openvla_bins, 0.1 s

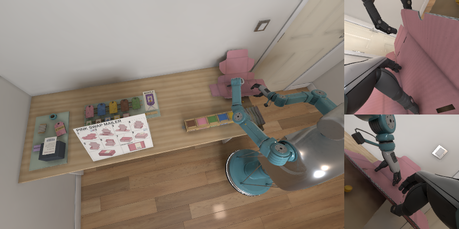R 669 -189 1308, -29 1 96, -33 -94 -9, 46, tips 14 14 124, 21 75 125, 4 75 125. L 541 -267 1382, -17 -5 98, -93 34 -14, 96, tips 14 14 122, 21 -106 124, 4 -106 125. Base. Camera 1151, 2 -41 -91

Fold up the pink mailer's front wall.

127 119 128 124 134 132 86 128 129 128 128 128 128 128 128 128 128 128 128 128 128 128 238 128 127 128 128 128 128 128 128 128 128 128 128
